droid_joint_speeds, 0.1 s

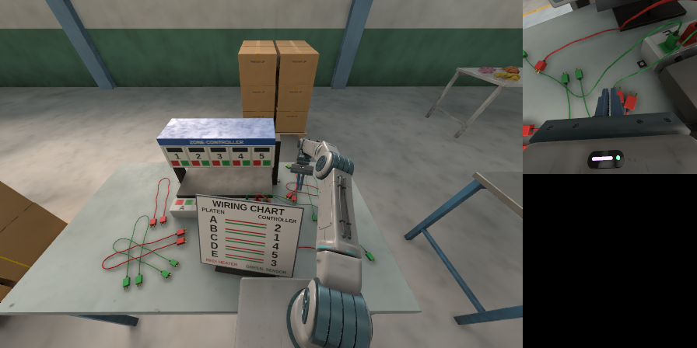R joints 15 73 23 49 -12 106 -160, 593 -35 85, -71 15 -69, 27 96 -6, 3. Torso joints 602. Base. Camera 6 151 766, 71 1 -70, 1 -100 0

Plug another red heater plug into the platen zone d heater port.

[-0.02, 0.11, 0.02, -0.15, 0.03, 0.01, -0.06, 0.94, 0.000, 0.000, 0.000, 0.00]
